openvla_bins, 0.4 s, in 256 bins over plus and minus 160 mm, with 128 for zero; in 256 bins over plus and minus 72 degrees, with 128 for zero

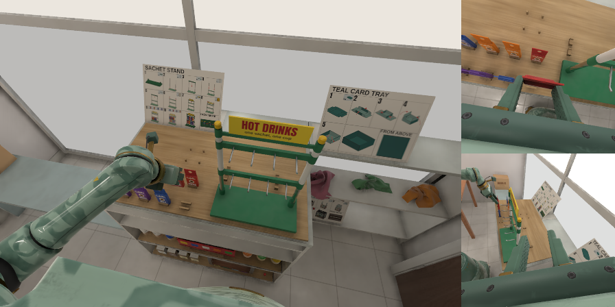R 468 -92 326, -74 -16 65, 40 -88 24, 31. L -179 66 637, 11 18 98, 98 17 -14, 47. Base. Head 12 50. Camera 774, 0 -64 -76

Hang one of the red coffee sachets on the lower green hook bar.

128 128 128 128 128 128 73 135 132 129 128 128 128 96 128 128 128 128 128
